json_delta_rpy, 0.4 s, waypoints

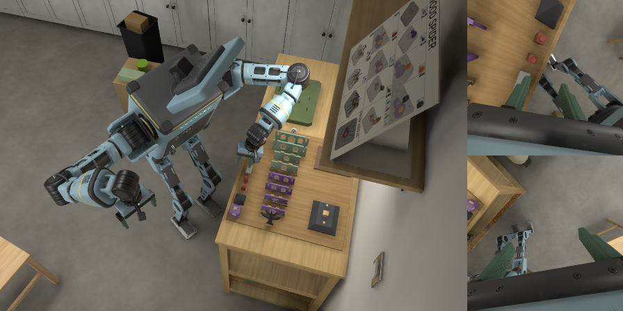R 355 -431 386, 0 0 -100, 0 -100 0, 110. L 337 102 114, -11 -27 -96, -72 -64 27, 50. Base. Camera 1019 -601 1634, -41 38 -83, 69 72 -1

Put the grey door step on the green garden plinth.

{"right": {"position": {"x": -0.1, "y": 0.1, "z": 0.4}, "rotation": {"roll": 0.0, "pitch": -0.1, "yaw": 0.0}}, "left": {"position": {"x": -8.0, "y": 20.0, "z": -22.7}, "rotation": {"roll": 8.9, "pitch": -4.1, "yaw": -8.9}}, "base": {"forward": 0.0, "left": -0.1, "turn_left": 0.0}}
